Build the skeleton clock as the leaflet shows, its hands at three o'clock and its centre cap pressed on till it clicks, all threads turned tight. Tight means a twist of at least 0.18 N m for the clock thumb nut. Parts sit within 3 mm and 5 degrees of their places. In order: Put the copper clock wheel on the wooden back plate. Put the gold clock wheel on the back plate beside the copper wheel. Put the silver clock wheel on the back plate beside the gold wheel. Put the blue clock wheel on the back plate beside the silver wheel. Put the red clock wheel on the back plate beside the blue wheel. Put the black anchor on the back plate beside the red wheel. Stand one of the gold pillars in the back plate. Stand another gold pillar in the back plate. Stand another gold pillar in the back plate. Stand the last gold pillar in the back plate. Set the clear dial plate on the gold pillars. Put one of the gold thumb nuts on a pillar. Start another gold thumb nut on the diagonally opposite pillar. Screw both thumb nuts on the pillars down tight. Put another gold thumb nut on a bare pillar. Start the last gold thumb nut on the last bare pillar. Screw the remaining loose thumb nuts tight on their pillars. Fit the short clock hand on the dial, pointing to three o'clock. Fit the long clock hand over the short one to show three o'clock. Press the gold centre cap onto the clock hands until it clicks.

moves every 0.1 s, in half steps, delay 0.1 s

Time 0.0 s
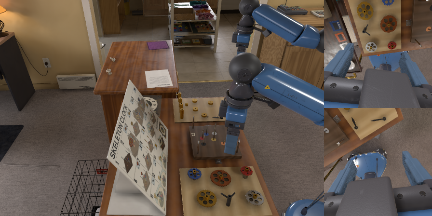C536 R582622503500600500532500595094e653588474 L549629384500600500532500595094e623593363

hold
B502498502
B508493506
B515486512
B521481516
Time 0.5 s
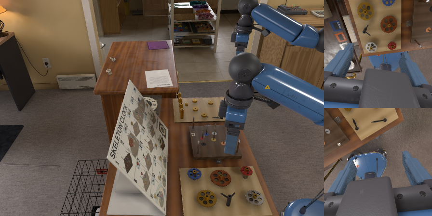C536 R580621503500600500530500595094e651588475 L548628384500600500530500595094e622593364

B524478519
L496502507 B525477519
B523479518
B518484515
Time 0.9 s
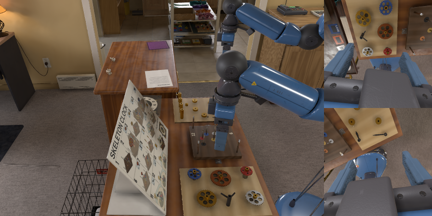C536 R566623509500600500525500597094e640588484 L541629389500600500525500597094e617593371

B510490510
B503497503
hold
hold
